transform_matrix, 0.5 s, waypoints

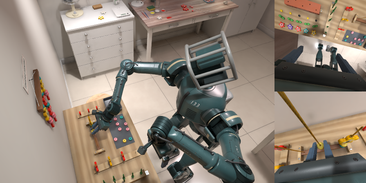R 636 -173 91, 71 -1 -71, -2 -100 -1, 22. L 416 206 369, 0 0 -100, 0 -100 0, 110. Base. Camera 633 484 1165, -27 -59 -76, -91 40 0
right matrix: 0.706 -0.019 0.708 0.636 -0.018 -1.000 -0.009 -0.173 0.708 -0.007 -0.706 0.091; gripper: 0.022
left matrix: 1.000 0.002 -0.001 0.416 0.002 -1.000 0.001 0.206 -0.001 -0.001 -1.000 0.369; gripper: 0.110
base: 0.000 0.000 0.000

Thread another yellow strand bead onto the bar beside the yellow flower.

right matrix: 0.705 -0.019 0.709 0.636 -0.018 -1.000 -0.008 -0.174 0.709 -0.007 -0.706 0.037; gripper: 0.037
left matrix: 1.000 0.002 -0.002 0.416 0.002 -1.000 0.001 0.206 -0.002 -0.001 -1.000 0.368
